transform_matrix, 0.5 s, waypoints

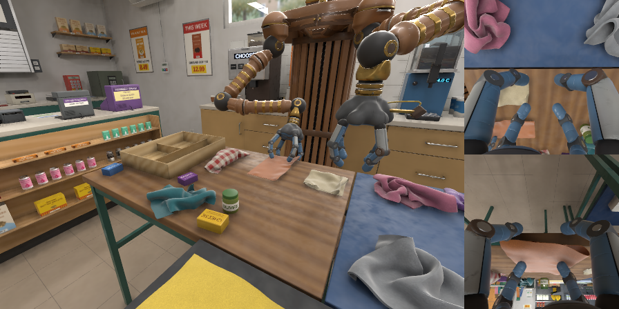R 449 -1 1, 55 0 -84, 59 71 39, 99, tips 0 -59 179, 60 0 179, 0 60 179, -59 0 179. L 721 308 158, 0 0 -100, 71 71 0, 70, tips 0 45 178, 45 0 179, 0 -45 179, -45 0 178. Base. Camera 1377 333 391, -77 -53 -36, -56 83 -2
right matrix: -0.592 0.592 0.547 0.449 0.706 0.708 -0.002 -0.001 -0.388 0.385 -0.837 0.001; gripper: 0.099; thumb: 0.000 -0.059 0.179; index: 0.060 0.000 0.179; middle: 0.000 0.060 0.179; ring: -0.059 0.000 0.179
left matrix: -0.708 0.706 -0.002 0.721 0.706 0.708 0.000 0.308 0.002 -0.002 -1.000 0.158; gripper: 0.070; thumb: 0.000 0.045 0.178; index: 0.045 0.000 0.179; middle: 0.000 -0.045 0.179; ring: -0.045 0.000 0.178
base: 0.000 0.000 0.000

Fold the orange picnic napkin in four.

right matrix: -0.625 0.625 0.467 0.451 0.707 0.708 -0.002 -0.001 -0.332 0.329 -0.884 0.005; gripper: 0.079; thumb: 0.000 -0.050 0.178; index: 0.049 0.000 0.178; middle: 0.000 0.049 0.178; ring: -0.049 0.000 0.178
left matrix: -0.708 0.706 -0.003 0.721 0.706 0.708 0.001 0.308 0.002 -0.001 -1.000 0.158
